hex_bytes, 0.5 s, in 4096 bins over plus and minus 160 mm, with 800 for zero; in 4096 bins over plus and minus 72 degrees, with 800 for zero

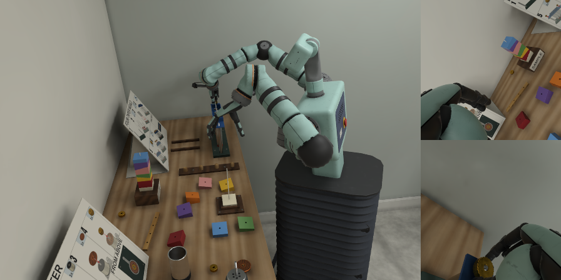R -37 697 1710, 1 100 0, 30 0 95, 15, tips 13 21 105, 13 59 105, 5 38 52. L 6 526 1007, 0 98 -21, 100 -1 -6, 81, tips 13 10 103, 18 -89 104, 3 -90 105. Base. Camera 1748, -4 47 88, 100 9 0

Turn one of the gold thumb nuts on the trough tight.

7FD80580E7F9801261BC18017D28007FE81F8008007EF86C800800800800800800000800800800800800800800800800800800800
